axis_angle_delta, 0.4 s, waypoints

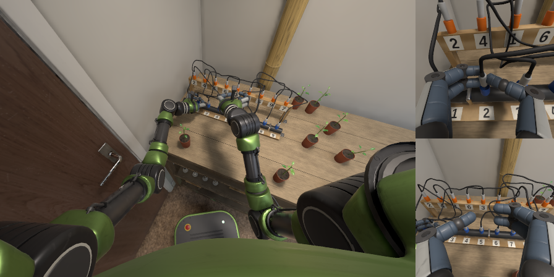R 605 -200 1107, 85 -42 -31, -41 -91 8, 27, tips 0 -23 130, 12 22 130, -12 22 130. L 775 -50 943, 82 -46 -32, -53 -83 -16, 4, tips 0 9 127, 12 -11 130, -12 -12 131. Base. Camera 99 -9 1610, 51 -7 -86, -13 -99 0

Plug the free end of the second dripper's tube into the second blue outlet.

right position: 0.1 0.0 0.0; gripper: 2.7; thumb: 0.0 -0.1 0.0; index: 0.0 0.0 0.0; middle: 0.0 0.1 0.0
left position: -0.2 -0.3 -2.4; rotation: 0.18 0.98 0.04 1.5; gripper: 0.0; thumb: 0.0 -1.1 -0.7; index: 0.0 1.1 -0.6; middle: 0.0 1.2 -0.6
base: 0.0 0.0 0.0
